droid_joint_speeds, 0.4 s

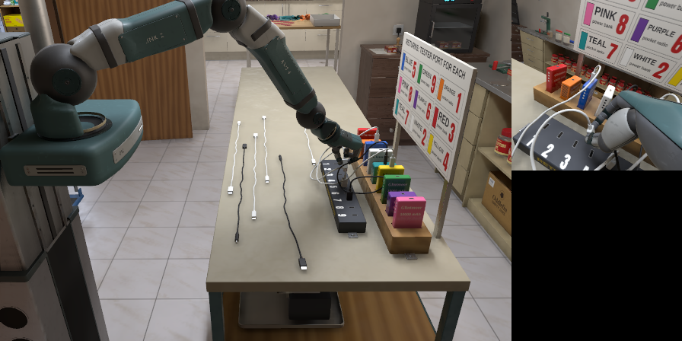R joints -28 67 79 -11 34, 672 358 92, 3 39 -92, 100 3 4, 3, tips 14 34 124, 16 59 125, 7 45 63. Torso joints 800. Base. Camera 441 -782 639, -3 89 -45, 100 2 -1

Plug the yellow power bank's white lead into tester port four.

[0.00, 0.01, -0.01, 0.00, 0.01, 1.00, 0.000, 0.000, 0.000, 0.000, 0.000, 0.000, 0.000, 0.000, 0.000, 0.000, 0.000, 0.000, 0.000]
